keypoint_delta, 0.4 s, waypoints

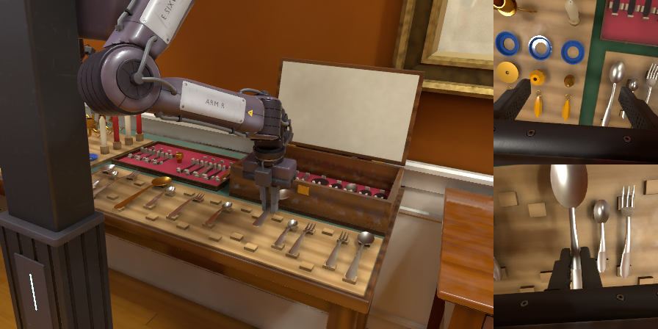R 75 416 829, 9 99 11, 90 -3 -44, 11. L -497 290 1198, 2 99 15, 91 5 -41, 110. Base. Camera 495, 2 36 93, 100 -5 0

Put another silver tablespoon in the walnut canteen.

R533439527536497504527491507 L499500500501500499501500499 B500500500
